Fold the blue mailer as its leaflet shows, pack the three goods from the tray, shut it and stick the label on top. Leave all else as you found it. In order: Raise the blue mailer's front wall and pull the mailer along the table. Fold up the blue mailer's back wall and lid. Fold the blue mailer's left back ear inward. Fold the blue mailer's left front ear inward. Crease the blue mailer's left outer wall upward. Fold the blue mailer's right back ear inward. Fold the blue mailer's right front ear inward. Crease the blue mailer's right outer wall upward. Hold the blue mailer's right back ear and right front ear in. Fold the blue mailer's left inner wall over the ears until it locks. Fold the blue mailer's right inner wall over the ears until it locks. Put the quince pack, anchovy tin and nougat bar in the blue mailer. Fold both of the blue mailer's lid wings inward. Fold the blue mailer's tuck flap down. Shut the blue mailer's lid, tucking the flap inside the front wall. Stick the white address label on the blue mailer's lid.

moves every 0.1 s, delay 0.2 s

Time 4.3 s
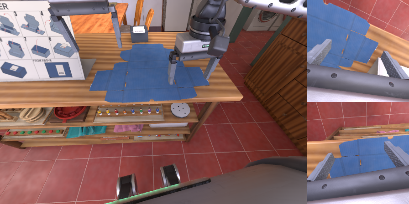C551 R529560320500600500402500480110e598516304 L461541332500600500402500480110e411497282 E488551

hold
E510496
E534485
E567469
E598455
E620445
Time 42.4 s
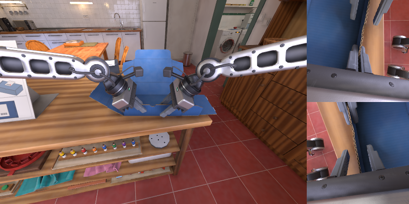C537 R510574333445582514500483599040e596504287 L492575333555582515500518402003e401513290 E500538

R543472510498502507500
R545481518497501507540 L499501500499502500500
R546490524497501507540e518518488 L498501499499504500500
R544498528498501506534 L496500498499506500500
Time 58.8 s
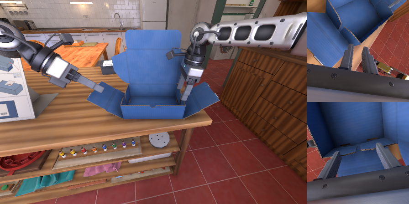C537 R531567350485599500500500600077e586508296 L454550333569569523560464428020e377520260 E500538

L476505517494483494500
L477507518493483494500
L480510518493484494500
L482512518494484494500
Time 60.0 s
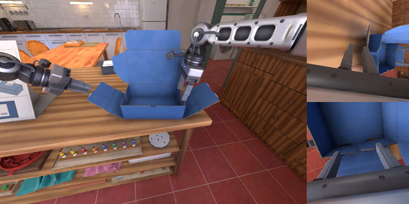C537 R531568350485599500500500600077e586508296 L432565354559562551574433496020e375525259 E500538

hold
hold
L513506502500500497500
L526510503500500494500
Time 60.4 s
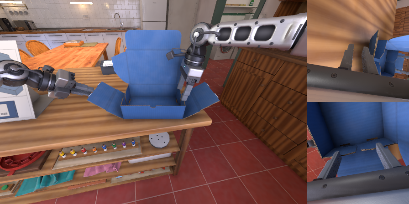C537 R531568350485599500500500600077e586508296 L432568356558562553573432500020e375525260 E500538

L533500502500501491500
L536486501500501488515
L537481500500500487500
L539483500500500489522
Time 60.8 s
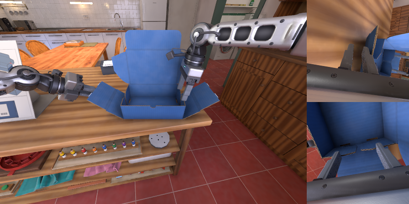C537 R531568350485599500500500600077e586508296 L443568356565555552565424499020e377526264 E500538

L540487500499501497500
L541491500499502506505
L538498500499502513500
L532505500498502517500e531460524
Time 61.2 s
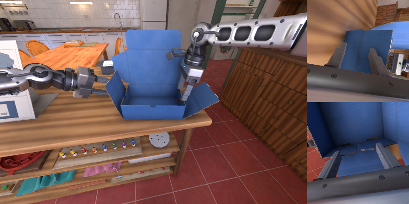C537 R531568350486599500500500600077e586508296 L460562356570549551558418500055e382519271 E500538

L524510501498501518500e531468521
L518514501498501518500e528478519
L512516500498502519500e525486518
L508516500498502519500e522493517
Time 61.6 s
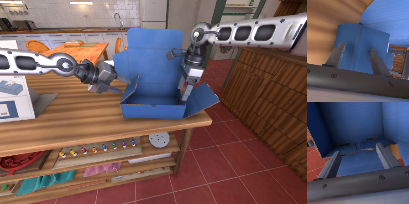C537 R531567350485599500501500600077e586508296 L473564356557566549576435500055e395505281 E500538

L504518500498501519500e520496515
L502520501499500519495e520498515
L500518501499500519500e520499515
L500516501499500518492e519501514
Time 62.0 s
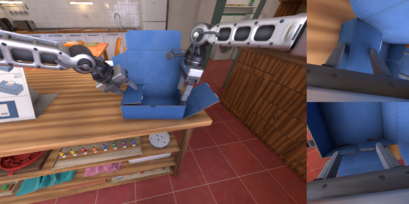C537 R531568350485599500501500600077e586508296 L475569356537580547591459499054e404502287 E500538

L497516501499500518500e519503514
L498517500499501518490e519505514
L496517501499500516500
L497517500499500512490
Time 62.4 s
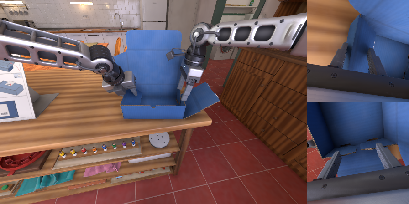C537 R531568350485599500501500600078e586508296 L474574356513587548599486500036e412502292 E500538

L497512501499500506492
L499508500498501501490
L495506500498500500490
L491504500499500500490
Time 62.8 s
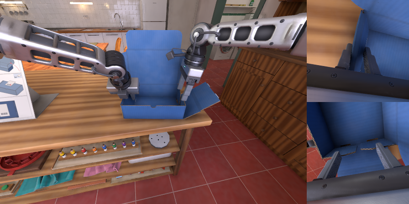C537 R531568350485599500501500600078e586508296 L473578356500588548600500499027e417502294 E500538

L491502500499500501490
L492500500499499503490
L494499501499499503490
L495499501499500503490
